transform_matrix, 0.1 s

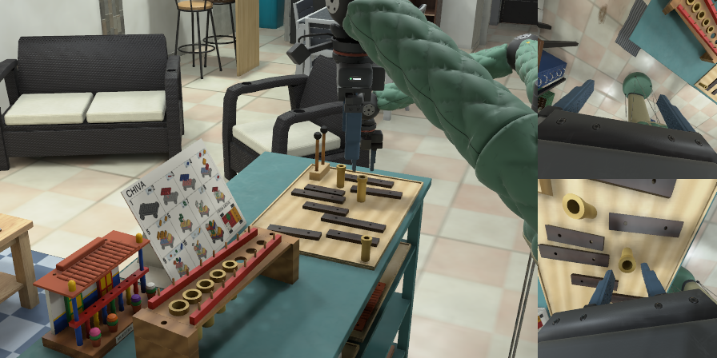R 484 -762 131, 0 0 -100, -100 -6 0, 47. L 589 316 636, 0 0 -100, 0 -100 0, 110. Base. Camera 644 1303 1003, 6 -91 -41, -100 -7 0
right matrix: 0.063 -0.998 -0.004 0.484 -0.998 -0.063 -0.004 -0.762 0.004 0.004 -1.000 0.131; gripper: 0.047
left matrix: 1.000 0.000 -0.002 0.589 0.000 -1.000 0.003 0.316 -0.002 -0.003 -1.000 0.636; gripper: 0.110
base: 0.000 0.000 0.000

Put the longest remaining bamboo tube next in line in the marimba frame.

right matrix: 0.063 -0.998 -0.004 0.483 -0.998 -0.063 -0.004 -0.762 0.003 0.004 -1.000 0.120
left matrix: 1.000 0.000 -0.003 0.589 0.000 -1.000 0.002 0.316 -0.003 -0.002 -1.000 0.636
